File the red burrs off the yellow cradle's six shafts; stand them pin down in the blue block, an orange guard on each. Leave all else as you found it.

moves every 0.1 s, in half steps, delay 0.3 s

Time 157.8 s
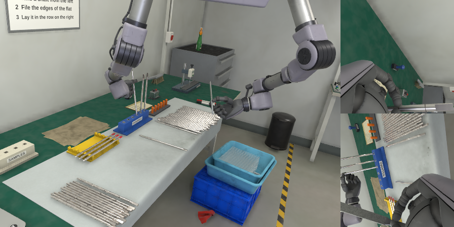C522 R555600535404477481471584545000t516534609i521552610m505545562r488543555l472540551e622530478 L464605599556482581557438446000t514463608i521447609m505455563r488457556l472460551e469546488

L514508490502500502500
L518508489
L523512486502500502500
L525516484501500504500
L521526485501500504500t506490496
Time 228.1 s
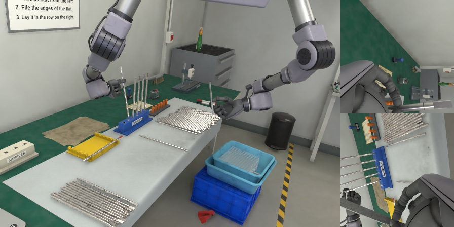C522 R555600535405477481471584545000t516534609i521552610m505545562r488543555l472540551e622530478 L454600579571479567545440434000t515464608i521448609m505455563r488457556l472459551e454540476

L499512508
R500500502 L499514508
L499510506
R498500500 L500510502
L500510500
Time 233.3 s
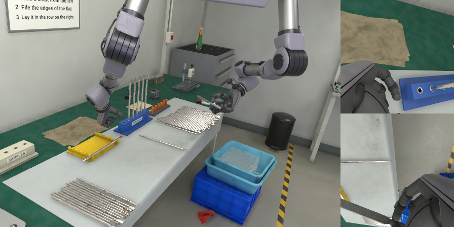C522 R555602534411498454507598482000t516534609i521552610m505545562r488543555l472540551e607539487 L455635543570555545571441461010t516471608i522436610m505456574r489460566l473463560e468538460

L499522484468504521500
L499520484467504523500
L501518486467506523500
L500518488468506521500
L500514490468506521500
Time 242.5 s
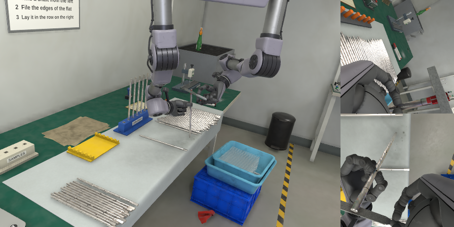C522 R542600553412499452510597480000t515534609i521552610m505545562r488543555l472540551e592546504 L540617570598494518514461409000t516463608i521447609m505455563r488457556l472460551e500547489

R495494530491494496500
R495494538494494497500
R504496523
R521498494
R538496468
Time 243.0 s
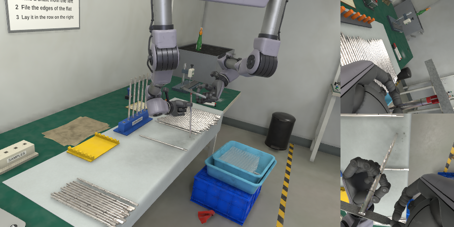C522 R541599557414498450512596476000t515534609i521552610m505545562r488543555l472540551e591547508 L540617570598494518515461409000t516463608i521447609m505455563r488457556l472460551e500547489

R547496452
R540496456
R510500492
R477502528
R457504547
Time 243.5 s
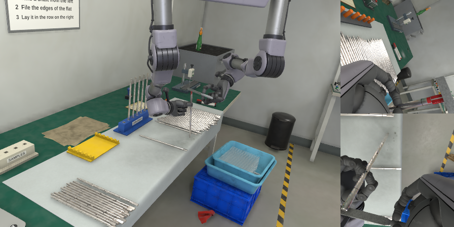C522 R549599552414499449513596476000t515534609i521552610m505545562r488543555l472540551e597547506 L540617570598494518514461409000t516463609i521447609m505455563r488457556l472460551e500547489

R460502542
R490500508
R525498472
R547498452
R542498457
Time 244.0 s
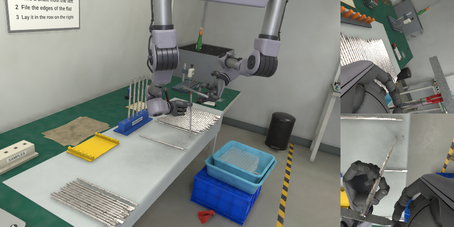C522 R542599559414499449513596476000t514534609i521552610m505545562r488543555l472540551e592548511 L540617570598494518515461409000t516463609i521447609m505455563r488457556l472460551e500547489

R512504490497500504500
R477512524495500505500
R457516547495502505500
R462514542495502505500
R494508509
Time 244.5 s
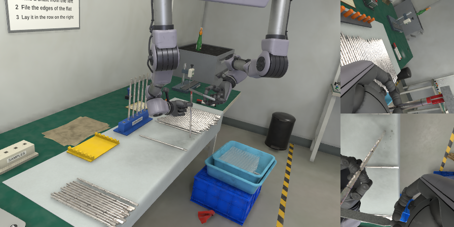C522 R549599552414497449512596475000t514534609i521552610m505545562r488543555l472540551e599546504 L540617570598494518514461409000t516463608i521447609m505455563r488457556l472460551e500547489

R527500474 Lt502485493
R545498451
R540498456
R512500490
R477502526
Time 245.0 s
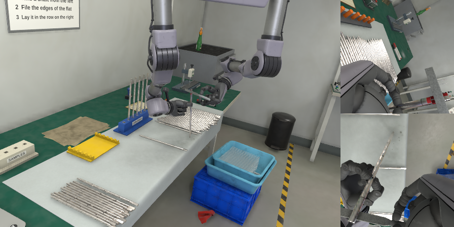C522 R546601555414493449509596473000t514534609i521552610m505545562r488543555l472540551e596548511 L540617570598494518514461409000t516463608i521447609m505455563r488457556l472460551e500547489

R457502547
R458502543
R492502509t505518490
R525498474
R547496452
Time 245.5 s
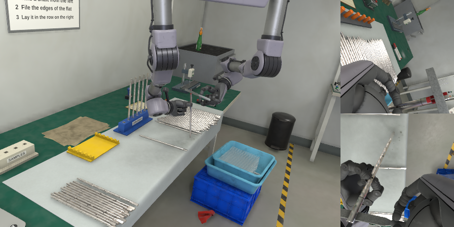C522 R544601557414493449508596473000t514534609i521552610m505545562r488543555l472540551e596548511 L540617570598494518515461409000t516463608i521447609m505455563r488457556l472460551e500547489

R543498451498502502500
R513504464492506511500
R484512479487510518500
R486514489486514520500
R502512498489514514500
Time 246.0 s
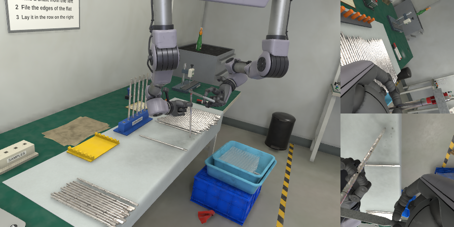C522 R550601550414492450508596472000t514534609i521552610m505545562r488543555l472540551e600547506 L540617570598494518514461409000t516463608i521447609m505455563r488457556l472460551e500547489

R497508516495510507500
R475504538
R461502550
R467502545500500500500
R494502509
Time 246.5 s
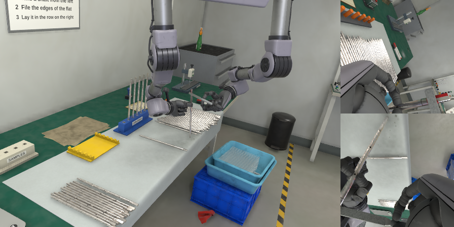C522 R547603551411477460493593463000t514534609i521552610m505545562r488543555l472540551e604547508 L540617570598494518514461409000t516463608i521447609m505455563r488457556l472460551e500547489

R521500471
R540498448
R535496453
R508498489
R481502527
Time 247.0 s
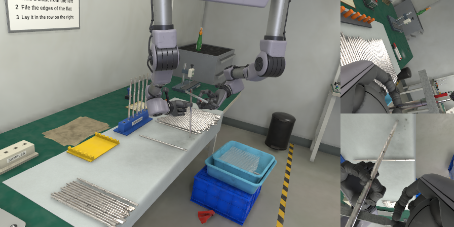C522 R545604553411477460493593463000t515534609i521552610m505545562r488543555l472540551e600548513 L540617570598494518514461409000t516463608i521447609m505455563r488457556l472460551e500547489

R462504550
R466502545
R492500509
R523498472
R542498449
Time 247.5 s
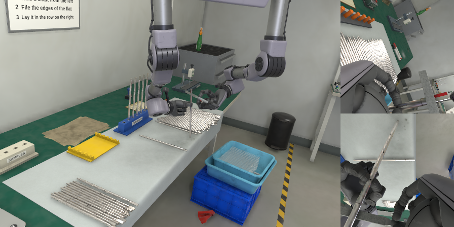C522 R542604556411477460492593463000t514534609i521552610m505545562r488543555l472540551e600548512 L540617570598494518515461409000t516463608i521447609m505455563r488457556l472460551e500547489

R535498451
R504498476
R475496502500500498500
R464484520508500491500
R472470521513500482500
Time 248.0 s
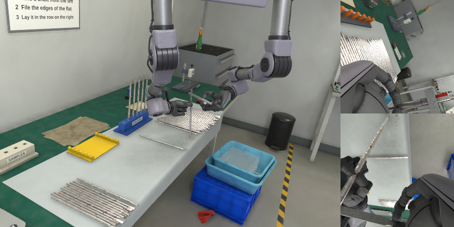C522 R548603549411477460493593463000t515534609i521552610m505545562r488543555l472540551e604547508 L540617570598494518514461409000t516463608i521447609m505455563r488457556l472460551e500547489

R480464523517500475500
R482464523516502477500t506518490
R487476514511502486500
R497490506505500495500
R500500498
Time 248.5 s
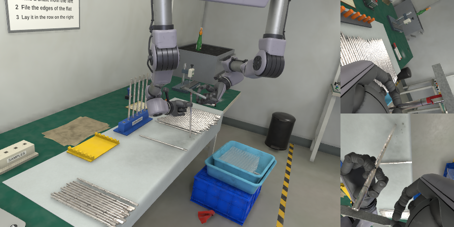C522 R541598554409494459506596473000t515534609i521552610m505545562r488543555l472540551e596546504 L540617570598494518514461409000t516463608i521447609m505455563r488457556l472460551e500547489

hold
R500504498498500502500
R502516502492496511500
R505532505484492520500
R509540508479492525500
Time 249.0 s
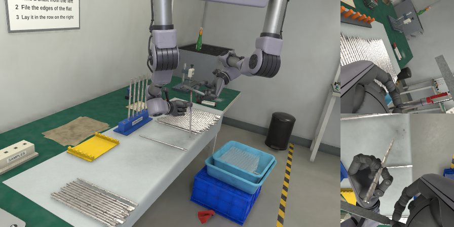C522 R539596555409499459509597476000t515534609i521552610m505545562r488543555l472540551e591546502 L540617570598494518514461409000t516463608i521447609m505455563r488457556l472460551e500547489

R508538510480492523500
R506524513489496514500
R505510515
R518500493500500500500
R532498467
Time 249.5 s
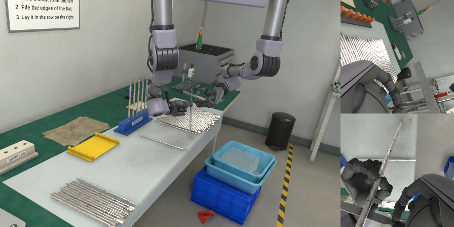C522 R541603557414477455495592462000t515534609i521552610m505545562r488543555l472540551e596548515 L540617570598494518515461409000t516463608i521447609m505455563r488457556l472460551e500547489

R543498451
R539498454
R510498490
R479502527
R459502549500500500500
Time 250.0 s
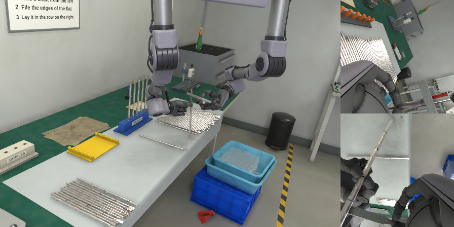C522 R547603551414476455494592462000t515534609i521552610m505545562r488543555l472540551e601548513 L540617570598494518514461409000t516463608i521447609m505455563r488457556l472460551e500547489

R464504542
R492502509
R523498474
R543498451
R538498456
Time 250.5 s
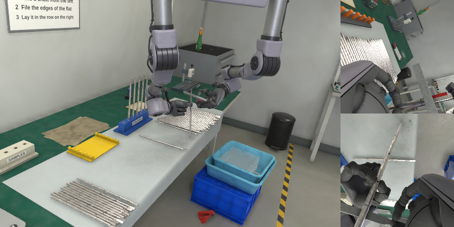C522 R542604558414476455494592462000t515534609i521552610m505545562r488543555l472540551e598548518 L540617570598494518514461409000t516463608i521447609m505455563r488457556l472460551e500547489

R510500490 Lt502486494
R479502525
R459502547
R464502542
R492500509
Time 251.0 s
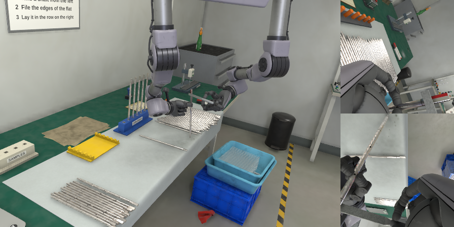C522 R548603551414476455495592462000t515534609i521552610m505545562r488543555l472540551e603547511 L540617570598494518514461409000t515463608i521447609m505455563r488457556l472460551e500547489

R523498474
R543498451
R539498454
R508498477
R478496500500500498500
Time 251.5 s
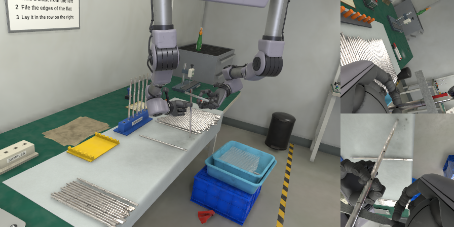C522 R546603553414477455495592462000t515534609i521552610m505545562r488543555l472540551e601548513 L540617570598494518514461409000t515463608i521447609m505455563r488457556l472460551e500547489

R464484518508500491500
R472472521515500482500
R478464522518500477500
R478464520518502477500
R485476514513502486500
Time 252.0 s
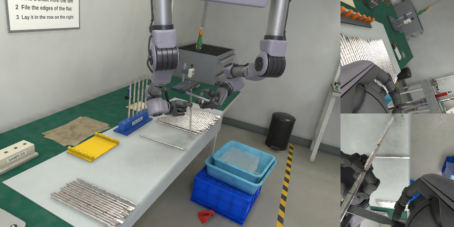C522 R544601552413482454499594465000t515534609i521552610m505545562r488543555l472540551e599547510 L540617570598494518514461409000t515463608i521447609m505455563r488457556l472460551e500547489

hold
hold
hold
R500502488501508508500 L504508489502492500500
R502504478499518516500 L507508483506484499500
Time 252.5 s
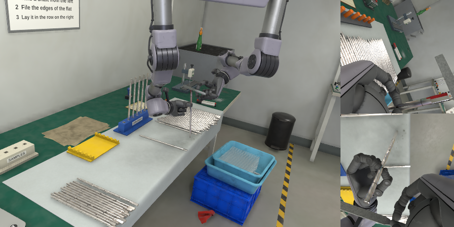C522 R540596555411499454511596476000t515534609i521552610m505545562r488543555l472540551e591546505 L540617570598494518514461409000t515463608i521447609m505455563r488457556l472460551e500547489

R503506470498522520500 L510508477510478500500
R503504474500524522500 L507508481510476500500
R500504476502524521500 L507508483510478500500
R503506474502524521500 L507508481510478500500
R501506474500522520500 L507508481508478499500
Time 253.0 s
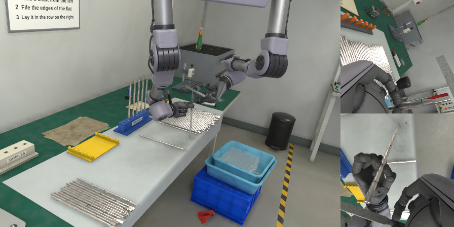C522 R540596552407488465497597475000t515534609i521552610m505545562r488543555l472540551e596545499 L541617568595493529525466409000t515463608i521447609m505455563r488457556l472460551e501547487

R500504476501520518500 L507508485508478499500
R499502484500514512500 L504506489506486501500
R501502494 L499506494
hold
hold
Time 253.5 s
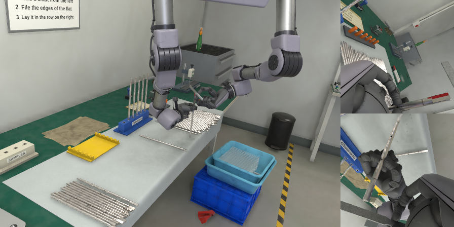C522 R540597546406472483476595479000t515534609i521552610m505545562r488543555l472540551e605541491 L543617565588489546542474413000t515463609i521447609m505455563r488457556l472460551e502547486

R504518501502498500500
R508536501504498499500
R511546504506496499500
R511544504506496499500
R508528512 L498508498
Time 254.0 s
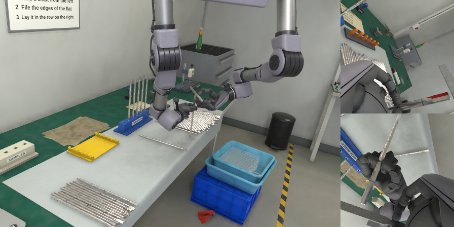C522 R541600546406471483475595480000t515534609i521552610m505545562r488543555l472540551e606542492 L543617565588489547543475413000t515463609i521447609m505455563r488457556l472460551e502547486

R506512511
R509504494
R516504468 L499506496
R521506453
R518504458 L499506496
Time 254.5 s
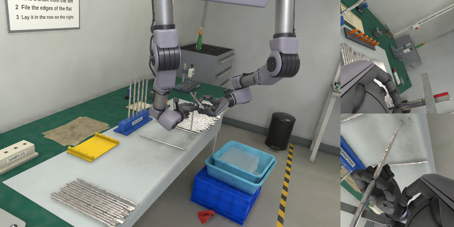C522 R543607547406472480475595483000t515534609i521552610m505545562r488543555l472540551e606543497 L543617565588489546543475413000t515463609i521447609m505455563r488457556l472460551e501547487

R504500491
R491496527
R481494547
R484496542
R497500508
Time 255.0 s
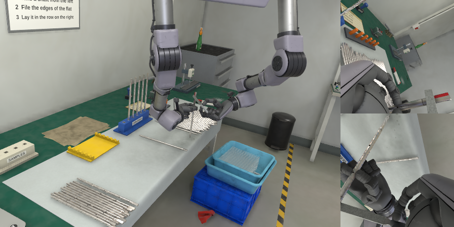C522 R546607541406472481475595482000t515534609i521552610m505545562r488543555l472540551e609541492 L543617565588489547543475413000t515463609i521447609m505455563r488457556l472460551e502547487

R511504475
R521506453
R520504459
R506500491
R489496525
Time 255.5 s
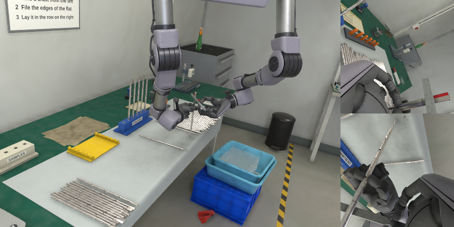C522 R544607544406472480475595482000t515534609i521552610m505545562r488543555l472540551e607543495 L543617565588489546543475413000t515463609i521447609m505455563r488457556l472460551e502547487

R482494545
R484496542
R496500511
R511504475
R521506453
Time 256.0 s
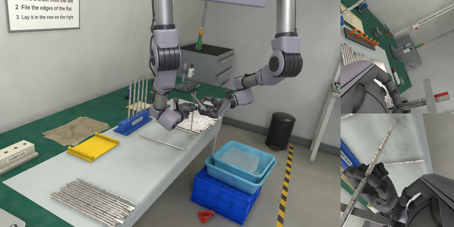C522 R544607546406472480475595482000t515534609i521552610m505545562r488543555l472540551e607543495 L543617565588489547543475413000t515463609i521447609m505455563r488457556l472460551e502547487

R518504457500502498500
R502500476506506489500
R490494490510512479500
R492488499508516479500
R500486502505516485500
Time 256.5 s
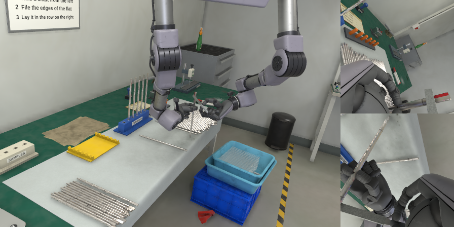C522 R546608540405474481477596483000t515534609i521552610m505545562r488543555l472540551e609541492 L543617565588489546543475413000t515463609i521447609m505455563r488457556l472460551e502547487

R496488524
R485490548502504498500
R480490564
R484492554
R498500514
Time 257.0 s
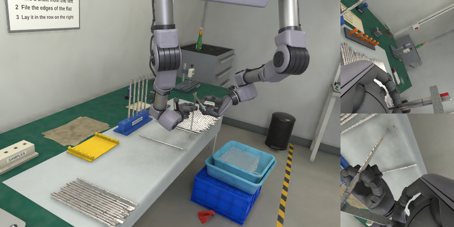C522 R544605543401487490488599490000t515534609i521552610m505545562r488543555l472540551e605537482 L543617565588489546543475413000t515463609i521447609m505455563r488457556l472460551e502547487

R512506466
R522510435
R519506442
R504500489
R490496535 Lt502485492
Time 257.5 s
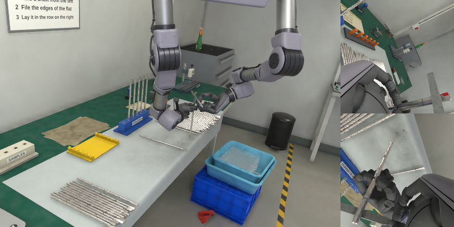C522 R543605546401487490488599491000t515534609i521552610m505545562r488543555l472540551e603539486 L543617565588489546543475413000t515463609i521447609m505455563r488457556l472460551e502547487

R483492562
R484492556
R498492514501502496500
R510494465501502494500
R520496433501502492500
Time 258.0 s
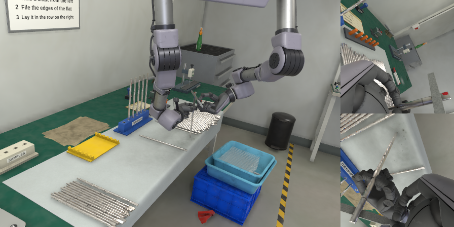C522 R542604549401487490488599491000t515534609i521552610m505545562r488543555l472540551e603539486 L543617565588489547543475413000t515463608i521447609m505455563r488457556l472460551e502547487

R519496442501502494500
R504492489
R490492533
R480490564502500500500
R484492556
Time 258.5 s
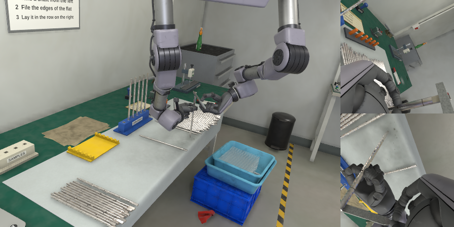C522 R544603540401492491493599492000t515534609i521552610m505545562r488543555l472540551e603535479 L543617565588489546543475413000t515463608i521447609m505455563r488457556l472460551e502547487

R498498514
R512506466
R522510437t506519488i499484489
R519508440
R502502476
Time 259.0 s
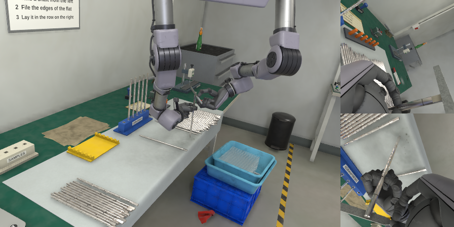C522 R542602549401492490493599492000t515534609i521552610m505545562r488543555l472540551e600539484 L543617566588489546543475413000t514463608i521447609m505455563r488457556l472460551e502547487

R485496514
R474482542
R477470549
R486476534
hold
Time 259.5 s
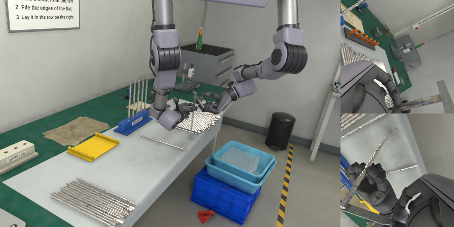C522 R542602543401492491493599492000t516534609i521552610m505545562r488543555l472540551e601535478 L543617565588489547543475413000t514463608i521447609m505455563r488457556l472460551e502547487

R500498500
hold
R502500498t505518489i499485489 Lt503487494i499513489
R507502493508500503500t505517490i499486491 Lt503488495i499512491
R515502486515500507500t505516491i499487492 L499504496t503489495
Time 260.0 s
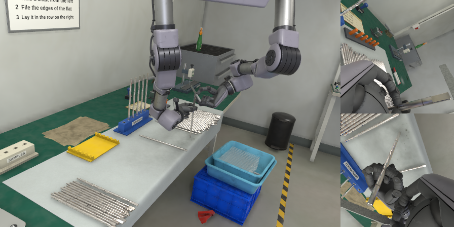C522 R540598548401492491493599492000t516534609i521552610m505545562r488543555l472540551e598537481 L543617565588489547543475413000t514463608i521447609m505455563r488457556l472460551e502547487

R524504480525500509500t504515491i499488492 L499490496t502489496i499511492
R531504475530500512500 L495474495500498498500t502489496
R531504473534500514500t503514492 L468458498504496491500t503490496i499510492
R531504473534500514500i499488492 L439450499509494485500
R529504473534500514500 L409454496507492481500
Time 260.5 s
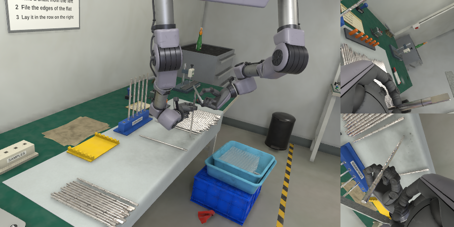C522 R543599546401489489488599505000t517534609i521553611m505545562r488543555l472540551e603536479 L543616565588490546543474413000t514464608i521447609m505455563r488457556l472460551e502547485

R531504475534500514500 L400462492506490477500
R531504475532500514500 L394468489501488474500i499510493
R526504480526500511500 L391472486493488472500
R517502485519500507500 L391478482487488471500
R510502492511500504500t503513493 L391484482483488472500
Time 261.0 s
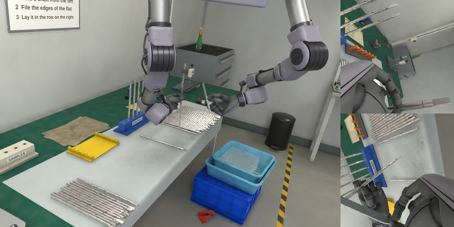C522 R551599538403480484476591534000t517534609i521553611m505545562r488543555l472540551e616531477 L523604564582474551544472415000t514464608i521447608m505455563r488457556l472460551e497545474

R505502497506500503500 L389486486480488474500
R502500498 L390488490480490478500
L388492500480492484500
R500500500 L391496509481494491500
L391496519486496498500
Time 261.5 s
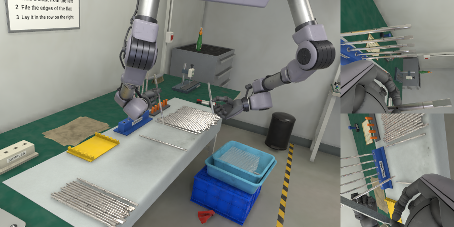C522 R555600536404477481471584545000t517534609i521553611m505545562r488543555l472540551e622530478 L491599560568465564543448426000t514464608i521447609m505455563r488457556l472460551e478541462

L398496526489498502500
L408496528493498507500
L420496526496500509500
L433496524496500509500
L443494520496500509500
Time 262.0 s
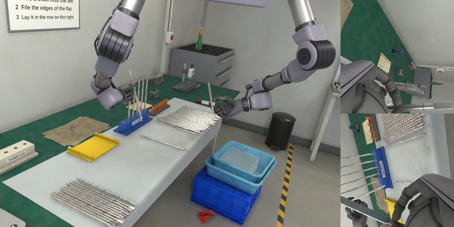C522 R555600536404477481471584545000t517534609i521553611m505545562r488543555l472540551e622530478 L466598564566471570543439434000t514464608i521447609m505455563r488457556l472460551e462538462

L459500515499500508500
L472510509
L487514506
L497512504
Rt502512494 Lt505490496
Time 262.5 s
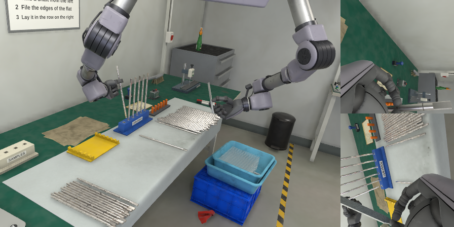C522 R555600536404477481471584545000t517534609i521553611m505545562r488543555l472540551e622530478 L450598570568478570548441435000t514464608i521447609m505455563r488457556l472460551e451536469

L500502500
hold
hold
L496506499
L492510499
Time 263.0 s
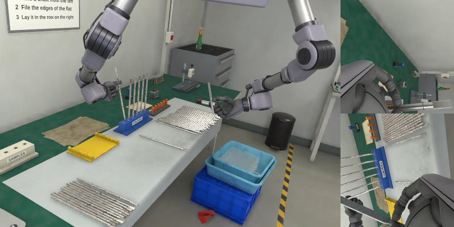C522 R555600536404477481471584545000t517534609i521553611m505545562r488543555l472540551e622530478 L450600570568477570548441435000t514464608i521447609m505455563r488457556l472460551e452537471

L492512499
L494512497
L498512500
L500510500
L502510500
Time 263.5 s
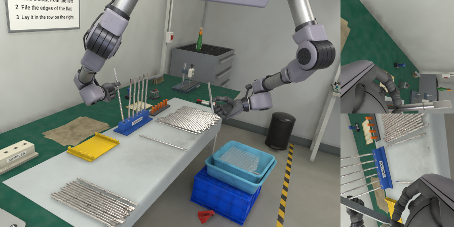C522 R555600536404477481471584545000t517534609i521553611m505545562r488543555l472540551e622530478 L449602569568478570548441435000t514464608i521447609m505455563r488457556l472460551e452537472

L500512498
L502510498498500502500
hold
hold
hold
